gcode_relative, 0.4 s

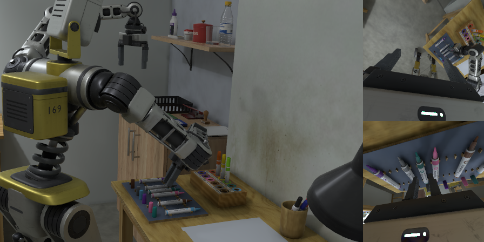R 404 -138 802, -42 26 -87, -53 -85 0, 26. L 487 129 1200, 0 0 -100, 0 -100 0, 110. Base. Camera -841 -1046 1400, 80 55 -23, 58 -81 6

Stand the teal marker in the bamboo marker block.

T1 G91 G1 X-0.5 Y0.3 Z-11.8
